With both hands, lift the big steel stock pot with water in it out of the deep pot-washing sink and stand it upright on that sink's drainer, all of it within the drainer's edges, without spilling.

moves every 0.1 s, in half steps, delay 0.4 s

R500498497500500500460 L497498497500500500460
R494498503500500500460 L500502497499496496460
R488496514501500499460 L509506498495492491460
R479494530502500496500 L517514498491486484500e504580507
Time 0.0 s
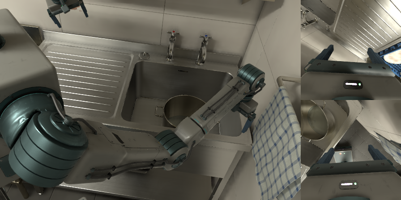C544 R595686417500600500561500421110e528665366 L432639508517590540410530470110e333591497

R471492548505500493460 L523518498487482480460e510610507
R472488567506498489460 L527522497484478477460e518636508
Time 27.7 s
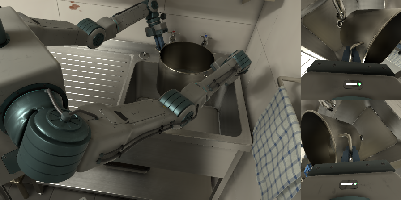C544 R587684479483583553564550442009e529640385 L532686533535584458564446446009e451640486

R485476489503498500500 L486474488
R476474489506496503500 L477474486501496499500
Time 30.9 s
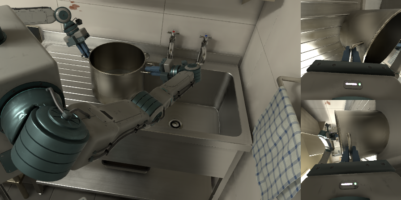C544 R512685490413528540527596492009e509651393 L443690516549584477581446478009e333636488

R492500491500500500521
hold
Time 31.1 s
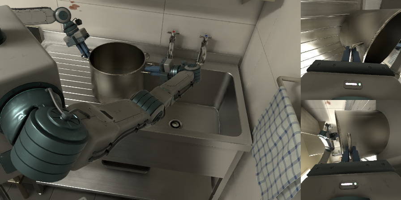C544 R512685490413528540527596492009e509651394 L442691516550584477581446478009e333636488

R489500491
R489500491
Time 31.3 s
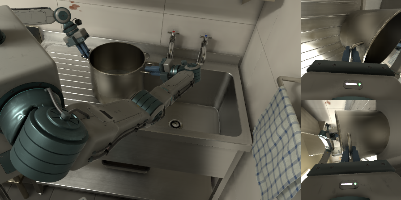C544 R512685490413528540527596492009e509651394 L442691516550584477581446478009e333637488

hold
hold
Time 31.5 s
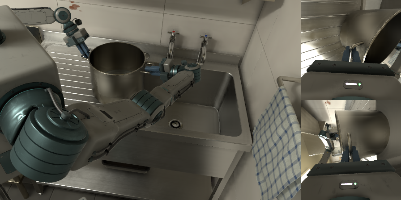C544 R512685490413528540527596492009e509651394 L442691516550584477581446478009e333637488

R503498489 L493492495500502500500
R512496486 L487492498496504501500
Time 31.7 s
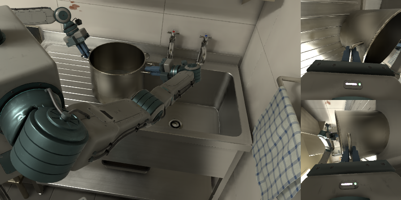C544 R512685490413528540527596492017e509650394 L443690516550584477581446478009e333637488

R525490483 L477492502491506502500
R536486475 L466490504486508502500
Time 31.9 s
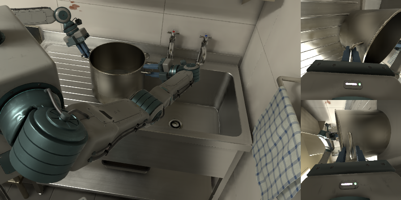C544 R511685490413528540527596492030e509651394 L443690515550584477581446478009e333637488

R545480469 L449490509481512503500
R551478464 L433492510477514505500
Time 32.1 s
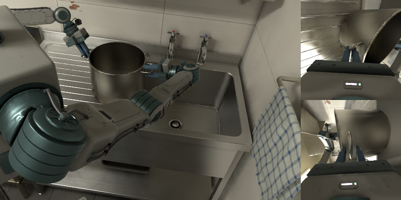C544 R511686490413528540527596492030e509650394 L442690515550584477581446478009e333637488

R553478463 L419494512473516506500
R548480464 L409492516473516506500
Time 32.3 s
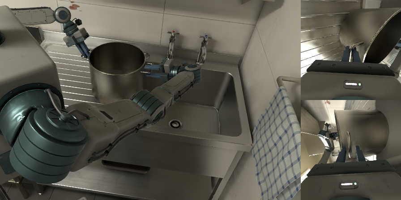C544 R514685489413528540527596492030e511649393 L441690515549583474581445478009e333636488

R538482468 L403492519476516506500
R528484471 L400494518477514505500
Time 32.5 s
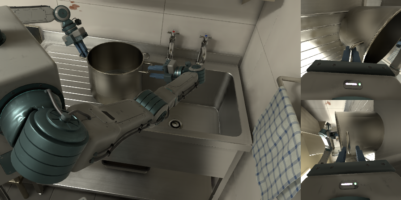C544 R518684487413528540527596492030e514648392 L438690516547582468580445478009e333633489

R516486479 L399496517480512505500
R506490486 L399496517481512503500
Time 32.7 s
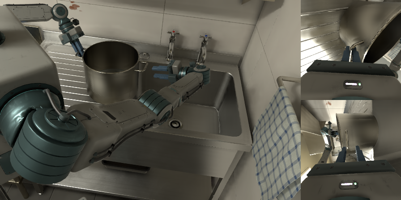C544 R523683484413528540527596492030e517647391 L431691518545580459580444478009e332630490

L399496520483510505500
L401498520486510505500
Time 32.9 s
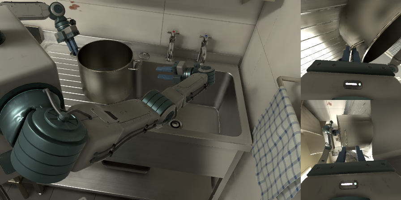C544 R526682482413528540527596492030e519647390 L424690520542577452579443478009e331626491

L410498517486510505500
L420498514487508504500
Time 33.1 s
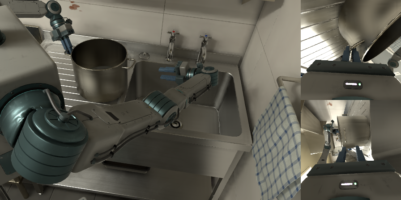C544 R528681481413528540527596492030e519647390 L418690521540575447579443478009e330624491

L433500510490506504500
L446500506493504504500
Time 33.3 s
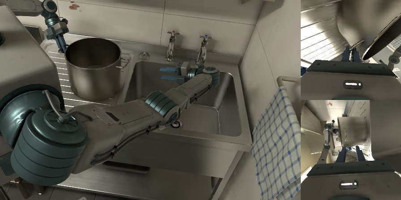C544 R528681480413528540527596492030e520646390 L410690523537573443579442478009e330621491

L460500501
L473500497
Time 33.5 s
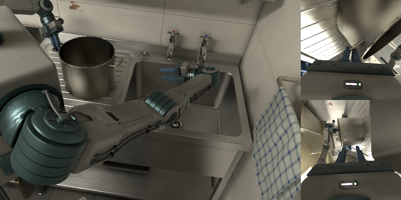C544 R528681480413528540527596492030e520646390 L402690525534571438578442478009e330620492

L483500496497500503500
hold
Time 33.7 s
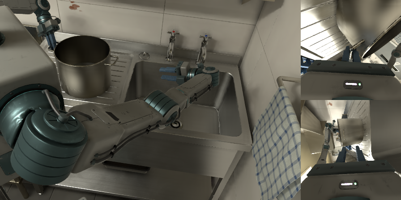C544 R528681480413528540527596492030e520646390 L398690526533569436578442478009e330620492

L489500497
hold
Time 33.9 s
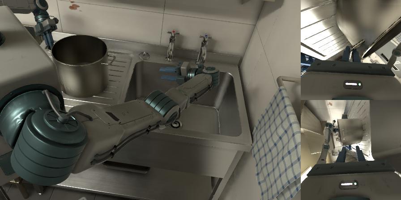C544 R528681480413528540527596492030e520646390 L395690527532569435578442478009e330619492

hold
hold
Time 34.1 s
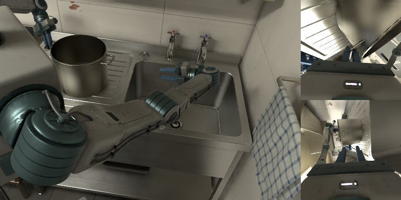C544 R528681480413528540527596492030e520646390 L394690527532568434579442478009e330619492

R493494495
R492494494
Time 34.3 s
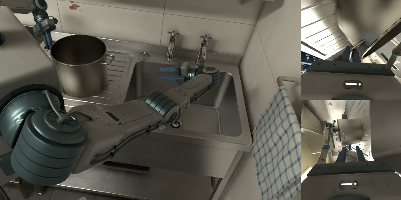C544 R528681480413528540527596492030e520646390 L394690527532568434579442478009e330620492

R492494494
hold
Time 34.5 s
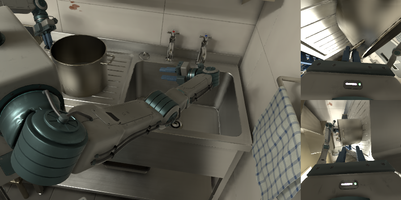C544 R529681480413528540527596492030e520646390 L394690527532568434579442478009e330620492

R494494497
hold
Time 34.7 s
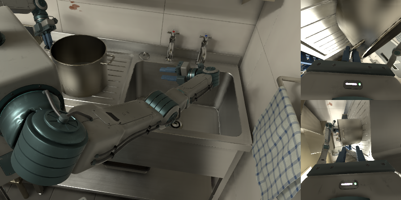C544 R528681480413528540527596492030e519646390 L394690527532568434579442478009e330620492

hold
L490504495499500501523
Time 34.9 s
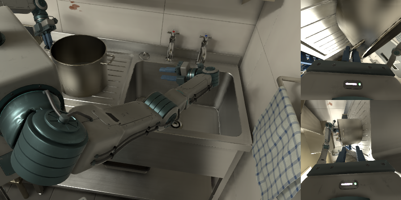C544 R528681480413528540527596492030e519648389 L394690527532568434579442478009e330620492

hold
hold
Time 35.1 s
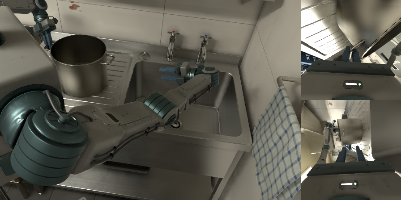C544 R528681480413528540527596492030e519648389 L394690527532568434579442478009e330620492

hold
L493502495500500500500
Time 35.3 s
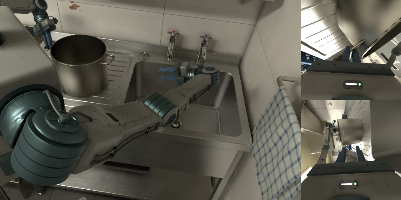C544 R528681480413528540527596492030e519648389 L394690527532568434579442478009e330620492

L497498494
L497492497
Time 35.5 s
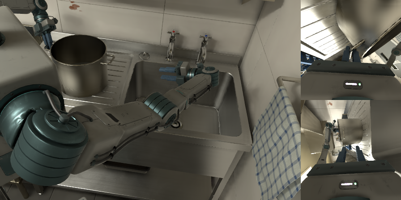C544 R528681480413528540527596492030e519648389 L394690527532568434579442478009e330620492

R502496493 L493484504
L482472516
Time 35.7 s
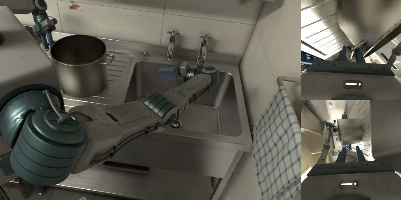C544 R527681480413528540527596492030e519648389 L393691527532568434579442479032e330621491

L470460530497500500500
R494496497 L457450542
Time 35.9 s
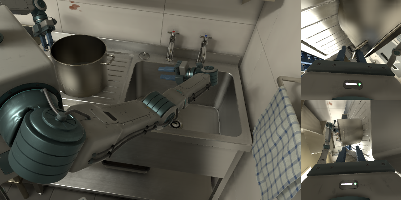C544 R527681481413528540527596492030e519648389 L393691527532568434579442478032e329621491

L450438549
L446434550500500500540
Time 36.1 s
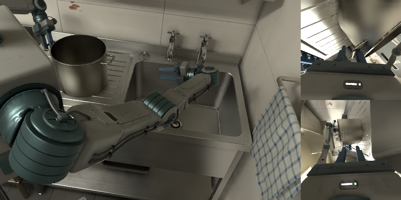C544 R528681480413528540527596492030e519648389 L392690528531568434579442478032e330620492

L449432545501498499540
L453440535501498499540
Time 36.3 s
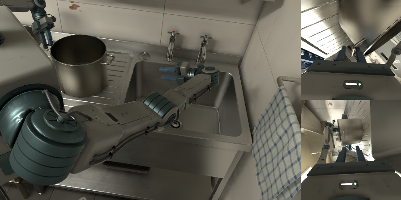C544 R528681480413528540527596492030e519647389 L391687530531568434579442478032e330620492

L465452524501496499540
L475468515501498499540
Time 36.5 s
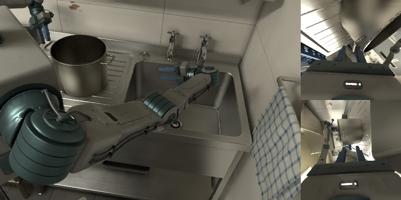C544 R527681480413528540527596492030e519648389 L386682536532567433579442479032e331618494

L486482505500498500527
R499496496
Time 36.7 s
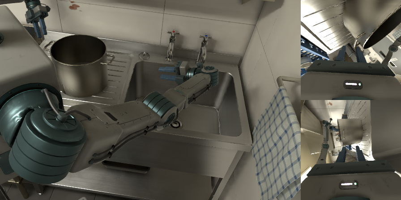C544 R527681480413528540527596492030e519648389 L382677540532567433579442479032e332617494

L497494494500500500500
hold
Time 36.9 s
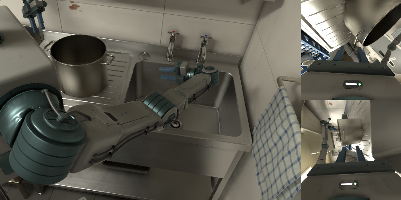C544 R528681480413528540527596492030e519648389 L379672543533567434579442480063e332614495

hold
hold
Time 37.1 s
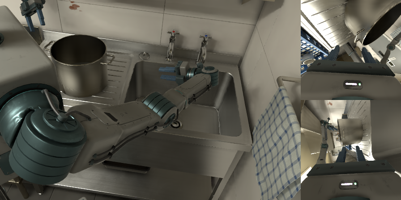C544 R527681480413528540527596492030e519648389 L377671544534567434579441480072e333615495

hold
hold
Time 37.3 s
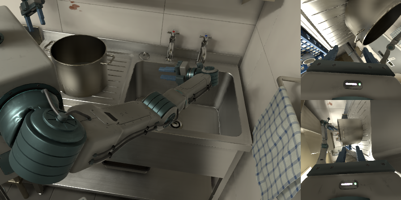C544 R528681480413528540527596492030e519648389 L377671544534567434579441481079e333615495

hold
L499496490
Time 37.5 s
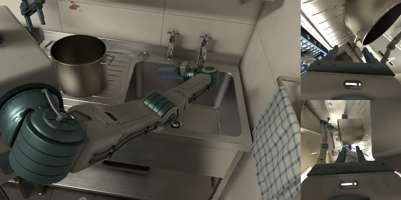C544 R528681480413528540527596492030e519648389 L378671544534567434579441480079e333615495

L498496489
hold
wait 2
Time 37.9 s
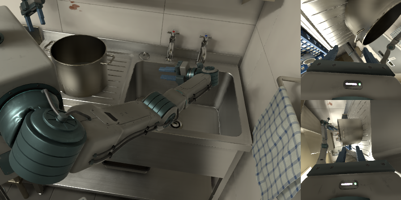C544 R528681480413528540527596492030e519648389 L377671544534567434579441480079e333615495

hold
hold
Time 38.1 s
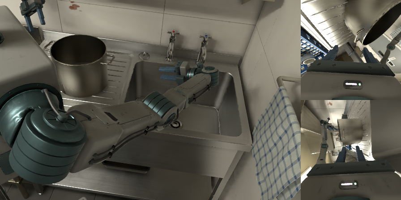C544 R528681480413528540527596492030e519648389 L377671544534567434579441480079e332613495

hold
hold
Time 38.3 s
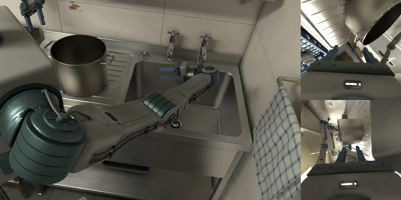C544 R528681480413528540527596492030e519648389 L377671544534567434579441480079e332613495

hold
hold
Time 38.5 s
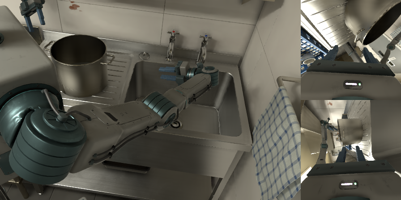C544 R528681480413528540527596492030e519648389 L377671544534567434579441480079e332613495

hold
hold
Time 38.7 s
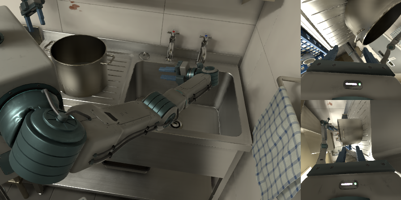C544 R528681480413528540527596492030e519648389 L377671544534567434579441480079e332613495

hold
hold
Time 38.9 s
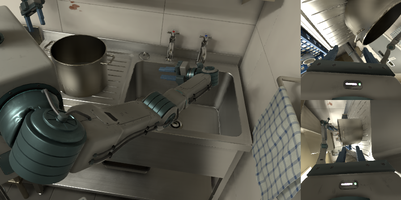C544 R528681480413528540527596492030e519648389 L377671544534567434579441480079e332613495

done
